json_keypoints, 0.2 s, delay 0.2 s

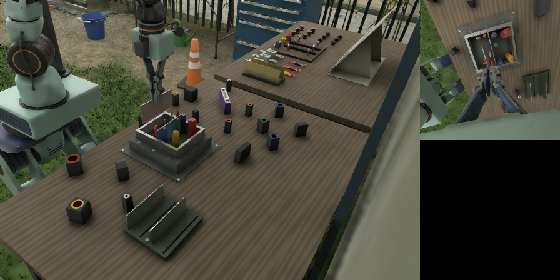R 408 102 204, 1 0 -100, 100 -6 1, 1. Base. Camera 936 -522 660, -39 70 -60, 86 52 5
{"arm": {"points": [406.3, 102.8, 323.7, 397.0, 102.9, 203.6, 418.4, 101.7, 203.9]}, "base": [0.0, 0.0, 0.000]}

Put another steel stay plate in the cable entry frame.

{"arm": {"points": [381.2, 135.8, 298.2, 372.0, 136.5, 178.2, 392.0, 135.4, 178.3]}, "base": [0.1, 0.0, 0.000]}
